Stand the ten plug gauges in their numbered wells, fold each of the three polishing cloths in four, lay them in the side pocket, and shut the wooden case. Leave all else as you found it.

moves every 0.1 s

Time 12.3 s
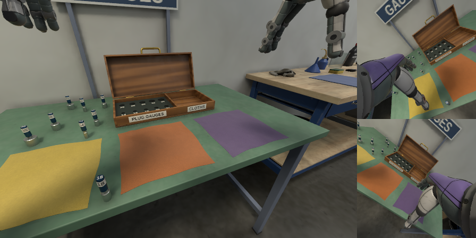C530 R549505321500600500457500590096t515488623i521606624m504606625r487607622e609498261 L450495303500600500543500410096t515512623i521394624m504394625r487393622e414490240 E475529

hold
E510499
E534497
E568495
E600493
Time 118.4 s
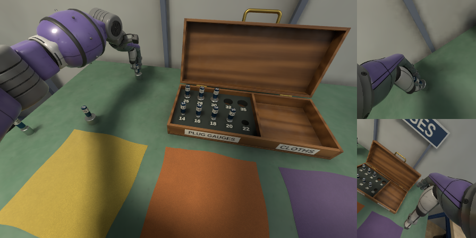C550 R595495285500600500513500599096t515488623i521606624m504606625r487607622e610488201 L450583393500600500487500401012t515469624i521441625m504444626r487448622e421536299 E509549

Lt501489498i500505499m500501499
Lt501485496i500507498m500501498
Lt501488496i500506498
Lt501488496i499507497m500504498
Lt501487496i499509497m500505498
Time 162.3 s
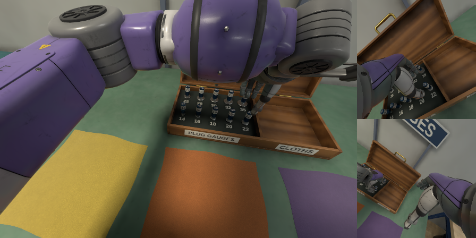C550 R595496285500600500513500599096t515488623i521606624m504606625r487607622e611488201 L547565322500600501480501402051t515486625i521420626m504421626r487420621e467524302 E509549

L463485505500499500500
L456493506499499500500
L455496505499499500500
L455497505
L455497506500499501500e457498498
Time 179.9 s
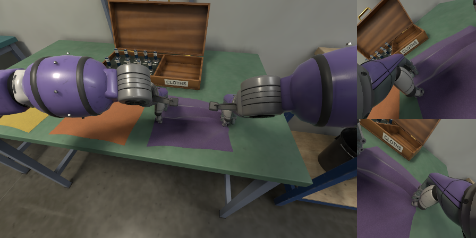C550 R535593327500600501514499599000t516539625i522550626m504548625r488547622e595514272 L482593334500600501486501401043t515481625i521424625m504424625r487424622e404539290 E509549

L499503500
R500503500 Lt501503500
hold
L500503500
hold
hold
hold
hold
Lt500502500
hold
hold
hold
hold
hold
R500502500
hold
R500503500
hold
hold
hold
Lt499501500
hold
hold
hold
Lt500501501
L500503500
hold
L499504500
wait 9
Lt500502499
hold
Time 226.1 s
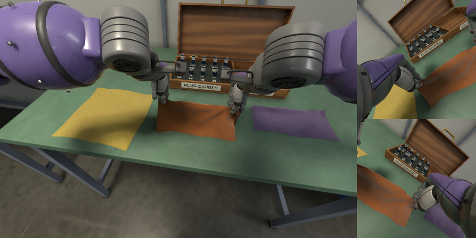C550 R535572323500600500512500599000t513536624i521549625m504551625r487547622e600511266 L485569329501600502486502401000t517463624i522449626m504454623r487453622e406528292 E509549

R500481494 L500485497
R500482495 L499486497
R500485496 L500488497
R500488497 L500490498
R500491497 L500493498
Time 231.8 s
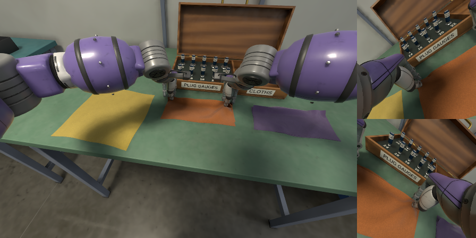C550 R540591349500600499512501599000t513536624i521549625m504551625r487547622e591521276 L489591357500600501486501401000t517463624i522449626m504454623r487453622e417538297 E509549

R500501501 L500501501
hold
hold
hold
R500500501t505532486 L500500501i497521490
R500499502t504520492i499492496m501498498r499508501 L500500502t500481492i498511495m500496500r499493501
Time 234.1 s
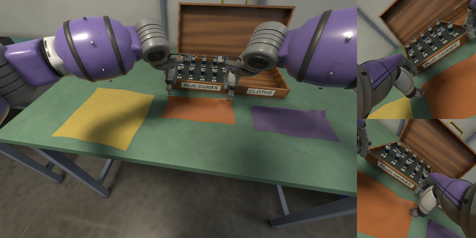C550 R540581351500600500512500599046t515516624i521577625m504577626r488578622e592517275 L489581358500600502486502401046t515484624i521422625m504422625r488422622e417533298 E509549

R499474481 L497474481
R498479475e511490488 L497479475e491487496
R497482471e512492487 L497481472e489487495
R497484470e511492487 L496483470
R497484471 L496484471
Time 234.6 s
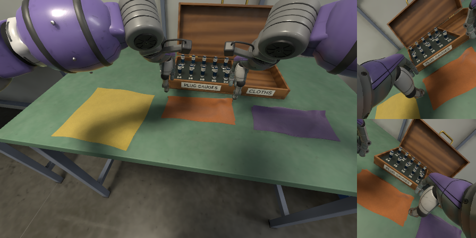C550 R539568337500600500512500599046t515516624i521577625m504577626r488578622e598511268 L488568344501600502486502401046t515484624i521422625m504422625r488422622e412527295 E509549

R498485474 L496485474
R498488478 L497488478
R499491483 L498491483
R499493488 L498493488
R499496493 L499496493
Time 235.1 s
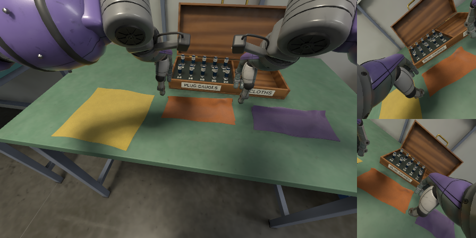C550 R538562327499600500512500599046t515516624i521577625m504577626r488578622e601507263 L486562334501600502486502401046t515484624i521422625m504422625r488422622e408524293 E509549

R499498497
L500500500
L500500500
hold
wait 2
B500503500
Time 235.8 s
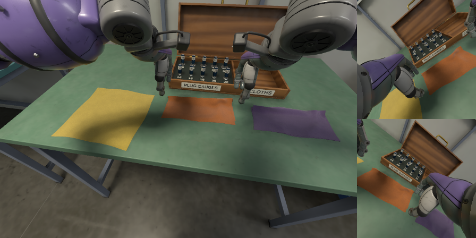C550 R538561326500600500512500599046t515516624i521577625m504577626r488578622e601506263 L486561333500600501486501401046t515484624i521422625m504422625r488422622e408524293 E509549

B500508499
B499512499
B499516499
B499520499
B499523498
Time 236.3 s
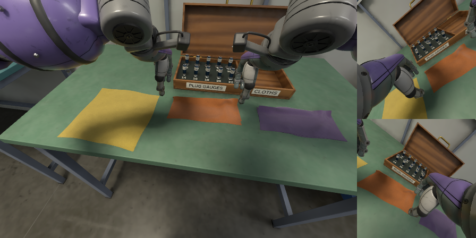C550 R538561326499600500512500599046t515516624i521577625m504577626r488578622e600506263 L486561333500600501486501401046t515484624i521422625m504422625r488422622e407524293 E509549

B499526498
B499529498
B499531498
B499533497
B498535497
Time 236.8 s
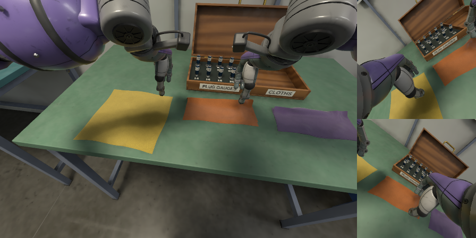C550 R538561326500600500512500599046t515516624i521577625m504577626r488578622e601506263 L486561333500600501486501401046t515484624i521422625m504422625r488422622e408524293 E509549

B498538497
B498538497
B499539497
B499540497
B499539497
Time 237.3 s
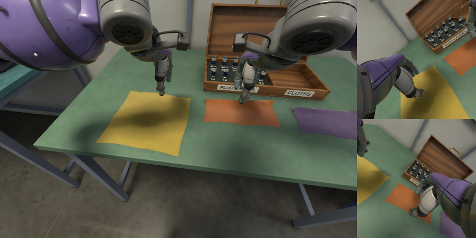C550 R538561326499600500512500599046t515516624i521577625m504577626r488578622e601506263 L486561333500600501486501401046t515484624i521422625m504422625r488422622e408524293 E509549

B498538498
B498538498
B498537497
B499535497
B499532498
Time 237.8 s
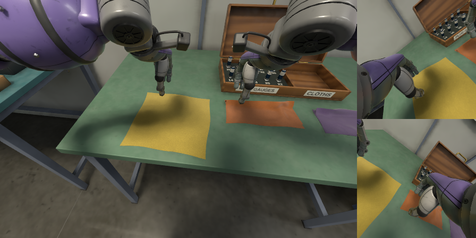C550 R538561326500600500512500599046t515516624i521577625m504577626r488578622e601506263 L486561333501600501486501401046t515484624i521422625m504422625r488422622e409524293 E509549

B499529498
B499526498
B499523498
B499520498
B499517499
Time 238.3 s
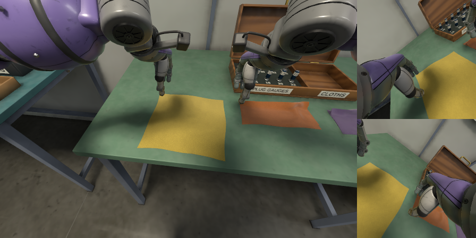C550 R538561326500600500512500599046t515516624i521577625m504577626r488578622e601506263 L486561333501600501486501401046t515484624i521422625m504422625r488422622e409524293 E509549

B499513499
B500509499
B500505500
hold
hold
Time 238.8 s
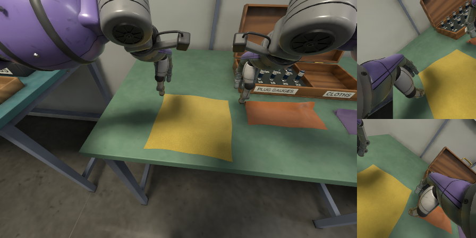C550 R538561326500600500512500599046t515516624i521577625m504577626r488578622e601506263 L486561333500600501486501401046t515484624i521422625m504422625r488422622e408524293 E509549

hold
R499503500 L500503500
R498507500 L498507500
R498512500 L497512500
R497517499 L497517500
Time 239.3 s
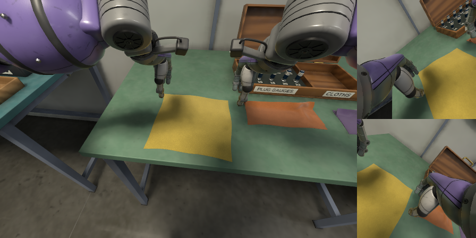C550 R538564326500600499512501599046t515516624i521577625m504577626r488578622e601507264 L485564333500600501486502401046t515484624i521422625m504422625r488422622e408526293 E509549

R496522499500501500500 L497522500
R495526499 L495525500
R495527500e498516508 L494528500499500500500
R496528500500501500500 L495529500
R497530500 L497529500
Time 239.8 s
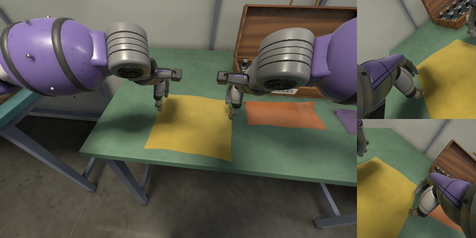C550 R535577325500600499513501599046t515516624i521577625m504577626r488578622e599513268 L483578333500600500486500401046t515484624i521422625m504422625r488422622e405533291 E509549

R497529499 L497529500e497511497
R498526499 L497527500
R499522500501501500500 L499522500
R499517500 L500517500
R500513500 L500512500
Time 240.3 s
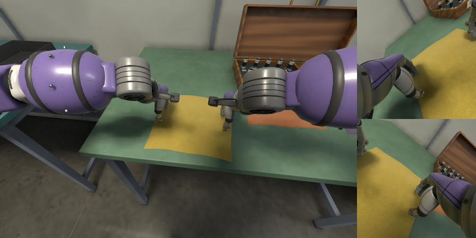C550 R534590325500600500515500599046t515516624i521577625m504577626r488578622e597519271 L482590333500600500486500401046t515484624i521422625m504422625r488422622e405538290 E509549

R500507500 L500507500
R500503500 L500503500
hold
hold
hold
R500500500 L500501500
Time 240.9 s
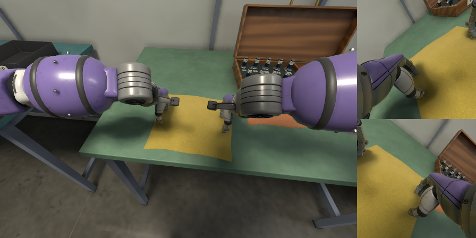C550 R534592325500600500515500599046t515516624i521577625m504577626r488578622e597520271 L482592333500600500486501401046t515484624i521422625m504422625r488422622e405539290 E509549

R500502500 L500502500
R500503500 L500503500
R500504500 L500504500
R500504500 L500504500
R500505500 L500504500
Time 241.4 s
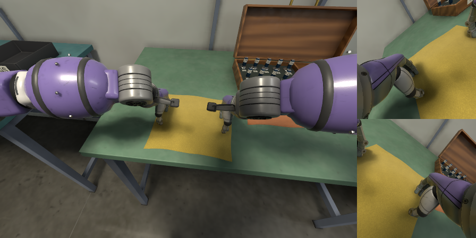C550 R534593325500600500515500599046t515516624i521577625m504577625r488578622e597521272 L482593333500600501486501401046t515484624i521422625m504422625r488422622e405540290 E509549

hold
Rt500501500
Rt500506500i500495500m500495500r500495500 Lt500495500i500504500m500504500r500505500
R500504500
Ri500495500m500495500r500495500 Li500504500m500504500r500505500
R501503500t501505500i500495500m500495500r500495500 Lt501495500i500504500m500504500r500505500
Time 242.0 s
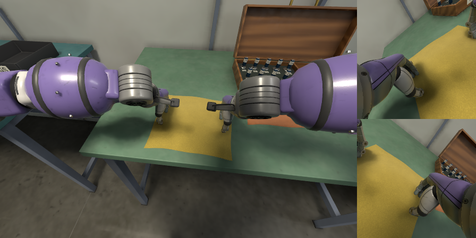C550 R534593325500600500515500599038t514519624i521572625m504572625r488572622e597521272 L482593333500600500486500401040t514482624i521426625m504426625r488427622e405540290 E509549

Ri500495500m500495500r500495500 L500504501500500501500i500504500m500504500r500505500
Rt500505500i500495500m500495500r500495500 L500503501i500504500m500504500r500505500
R500504501t500505500i500495500m500495500r500495500 Lt500495500i500504500m500504500r500505500
Rt500505500i500495500m500495500r500495500 Lt500495500i500504500m500504500r500505500
Rt500506500i500495500m500495500r500495500 L499504500t500495500i500504500m500504500r500505500
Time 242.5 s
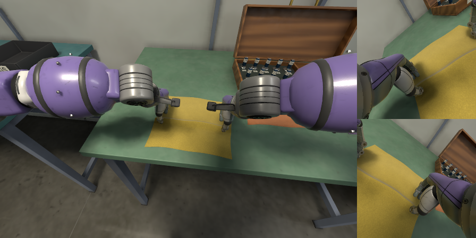C550 R534593325499600500515500599027t514522625i521564625m504564625r488564622e597521272 L482593333500600500486500401030t515478625i521432625m504433625r488436622e405540290 E509549

R501504500t501507500i500495500m500495500r500495500 Lt500494500i500504501m500504501r500505500
Rt501507500i500495500m500495500r500495500 Li500504500m500504500r500505500
Rt500507500i500494500m500495500r500495500 Lt500494500i500505500m500505500r500505500
Rt500507500i500494500m500495500r500495500 L500504500t500494500i500506500m500505500r500506500
Rt500507500i500494500m500495500r500495500 Lt500494500m500505500r500506500
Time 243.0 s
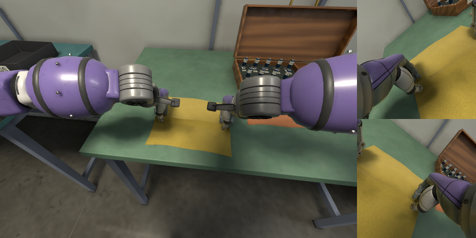C550 R534593325499600500515500599011t515531625i521557626m504556625r488556622e597521272 L482593333500600501486501401016t515470625i521439626m504440625r488444622e405540290 E509549

R501503501t500507499i500493499m500495500r500495500 Lt500494500i500506500m500505500r500506500
Rt500507499i500493499m500495500r500495500 Lt500494500i500506500m500505500r500506500
Rt500507500i500494499m500495500r500495500 Lt500493500i500506500m500505500r500506500
R500504500i500495499m500495500r500495500 L499504500t500493500i500507500m500505500
Rt501507498m500498499 Lt500491499i500507499m500505500
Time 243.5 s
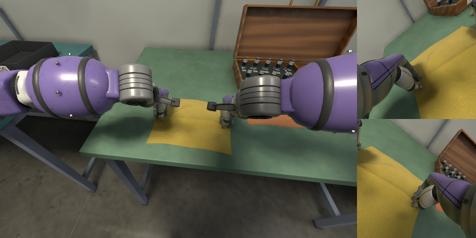C550 R534593325499600500515500599000t515536626i521551626m504550626r488549622e597521272 L482593333500600500486500401005t515466626i521446627m504446626r487452622e405540290 E509549

Rt502520493i499488495m501493497 L499504501t500490499i500508498m500506500
R501504500t504531486i498481491m501490495 Lt500494498m500507499
Rt504535484i497479490m501489495r500499500 L499504500t501481494i499511496m500505497
Lt503468488i498517493m501508495
Lt504459482i497521490m501510494
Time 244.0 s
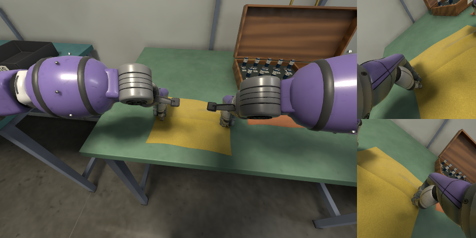C550 R534593325500600500515500599000t514542624i521546624m503549626r488547622e597521272 L482593333500600500486500401000t516463626i519449626m504449626r488453622e405540290 E509549

R501504500 L500504500
Rm502489495 Li500521490
hold
hold
R501504500
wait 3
R501503500 L500502500
R501501500 L500500500
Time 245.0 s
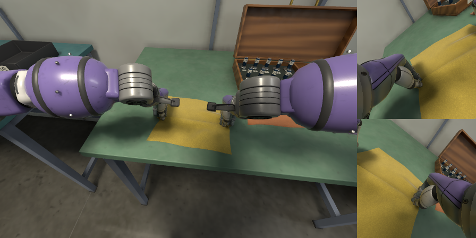C550 R534593325500600500515500599000t513543624i521546624m502548626r488547622e597521272 L482593333500600500486500401000t518462626i521449626m503451625r488453622e405540290 E509549

R501498500 L500497500
R501495500 L500494500
R500492500 L500493500
R500491500 L500492500
R500491500 L500491500
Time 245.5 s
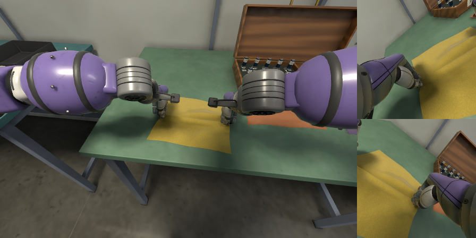C550 R534590325500600500515500599000t513543623i521546624m502549626r488547622e597519271 L482589333500600500486500401000t518462626i522449626m504458621r488453622e405539290 E509549

R500491500 L500491500
R500493500 L500493500
R500495500 L500495500
L500497500
R500499500
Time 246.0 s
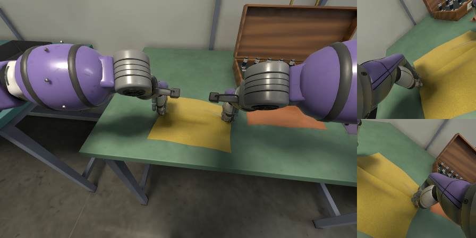C550 R534587325500600500515500599000t513543623i521546624m502549626r488547622e597516270 L482586333500600500486500401000t518462626i522449626m505458621r488453622e405537290 E509549

hold
hold
R500498500 L500499500
R500496500 L500496500
R500493500 L500493500
R500491499e502499498 L500491500
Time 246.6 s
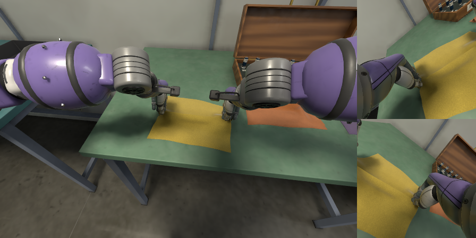C550 R534585325500600500515500599000t513543623i521546624m502549626r488547622e597515270 L482585333500600500486500401000t518462626i522449626m505459621r488453622e405537290 E509549

R500488499 L500488500
R500485499 L500485499
R500482499 L499482498
R500479498 L499480498
R499479497 L500479497
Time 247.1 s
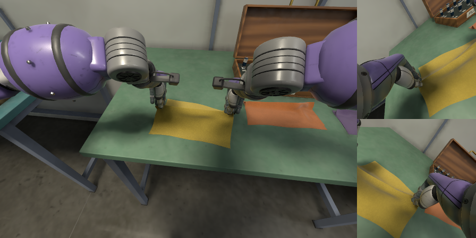C550 R534578325500600500515500599000t513543623i521546624m502549626r488547622e598511268 L482578332500600500486500401000t518462626i522449626m505459621r488453622e404533290 E509549

R499479496 L500479496e500487501
R499478495 L499478495
R499478494 L498478495
R499479495 L499479495
R499483496e501493496 L500483496
